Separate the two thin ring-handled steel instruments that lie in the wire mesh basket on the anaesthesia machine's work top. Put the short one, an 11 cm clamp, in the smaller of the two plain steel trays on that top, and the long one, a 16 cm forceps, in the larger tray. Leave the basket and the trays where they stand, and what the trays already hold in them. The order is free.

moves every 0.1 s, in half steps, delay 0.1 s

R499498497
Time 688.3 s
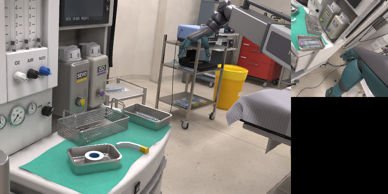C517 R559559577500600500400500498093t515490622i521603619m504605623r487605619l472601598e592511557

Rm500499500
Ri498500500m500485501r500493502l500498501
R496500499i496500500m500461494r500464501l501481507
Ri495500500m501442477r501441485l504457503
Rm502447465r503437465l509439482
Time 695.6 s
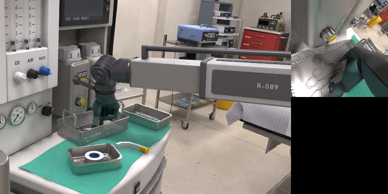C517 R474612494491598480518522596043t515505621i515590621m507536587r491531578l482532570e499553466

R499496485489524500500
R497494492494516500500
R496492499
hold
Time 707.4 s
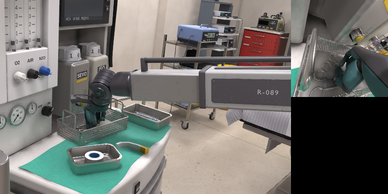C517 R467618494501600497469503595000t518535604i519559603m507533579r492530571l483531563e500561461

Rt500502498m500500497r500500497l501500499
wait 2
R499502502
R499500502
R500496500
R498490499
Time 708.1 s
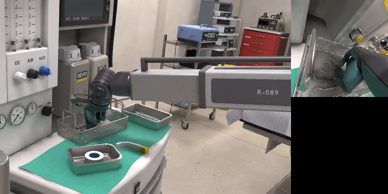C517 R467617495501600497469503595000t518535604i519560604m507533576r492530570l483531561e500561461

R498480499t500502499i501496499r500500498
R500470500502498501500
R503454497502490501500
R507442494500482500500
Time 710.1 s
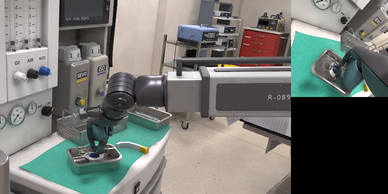C517 R479607441503600496454504589000t518536604i519559604m507533576r492529569l483531561e518552418

hold
hold
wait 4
R493508506498502499500
R491514507
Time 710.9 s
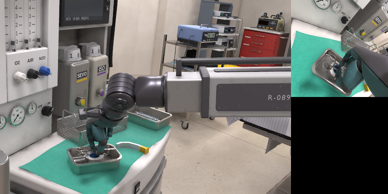C517 R478608442503600496454505589000t518536604i519559604m507533576r492529569l483531561e517552419

R493516506499502502500
R497514503
hold
R500504500
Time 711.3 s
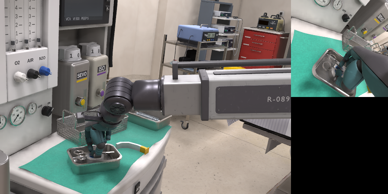C517 R477610442502600495455505589000t518536604i519559604m507533576r492529569l483531561e516554419

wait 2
R497500501t500501499i501497498
Rt500501500i500499500r500500499
Rt500499500i500501500r500500501
Rr499500500
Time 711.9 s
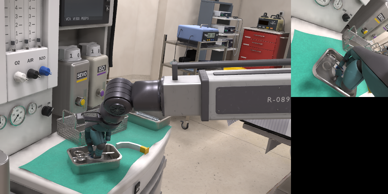C517 R477611442502600495455505589000t518535604i519560604m507533576r492529569l483531561e516555419

Rt500498500i500502500r500500499
Rt500496500i499504501m500501503r500501503l500500502
Ri499505501m500502507
Rm500502508r499502504l500500505
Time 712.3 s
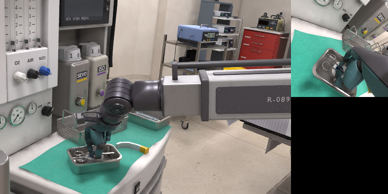C517 R477611442502600495455505589000t518533604i518562605m507533577r492530571l483530562e516555419

Ri500502500m499502507r499501503l499502507
Rm499501503r499501503
Rm500501503r500500502
Rm500501502r500500502
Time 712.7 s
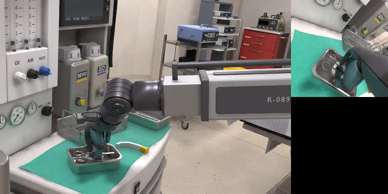C517 R477611442502600495455505589005t518531604i518565605m506535585r491531576l482532568e516555419

Rl500500502
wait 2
R499488502t499496500i499503500
R499474502t499493500i499507500
R500460500t499490502i499509500
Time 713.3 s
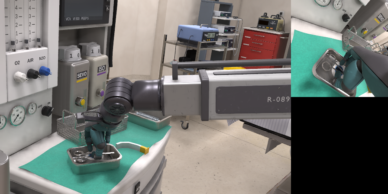C517 R477609442502600495455505589008t518529604i518567605m506536587r491531578l481532570e516552419

R499452502498496499500t499490502i499511500
R506460507498482499500t498489504i498511504
R510472513498470499500t498488508i498510509
R512484513496464499500t499488513i499511514
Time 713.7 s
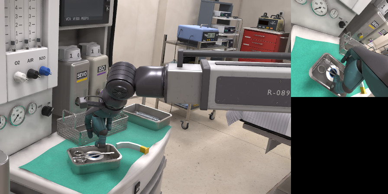C517 R478601443502600495450506586024t516518606i517578606m506536587r491531578l481532570e518546421

R511492515496464499500t500490512i500509512
R511498515496464499500i500505507
R511498515496462499500t500498503
R511498515496462499500
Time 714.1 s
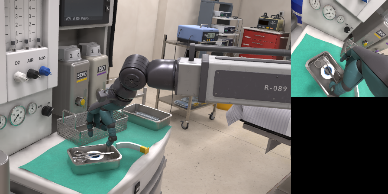C517 R481598446505600493429509569043t516505620i515590620m506536587r491531578l481532570e524544428

R509500516498464499500
R505500519497464501500
R502500522497464501500
R499500525499464502500
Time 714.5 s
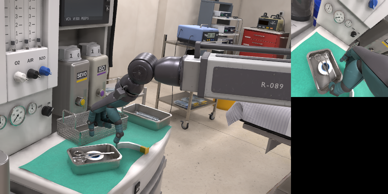C517 R483598449508599493412510546043t515505621i515590621m506536587r491531578l481532570e529543436

R496500526499462502500
R495498530499462502500
R491498533499464504500
R490500532499464504500
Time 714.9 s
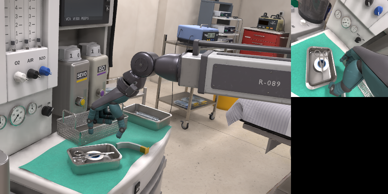C517 R483598455508599494402509520043t515505621i515590621m506536587r491531578l481532570e529543447

R487500534500464504500
R486500535500464506500
R485500537498464506500
R483500538498462506500
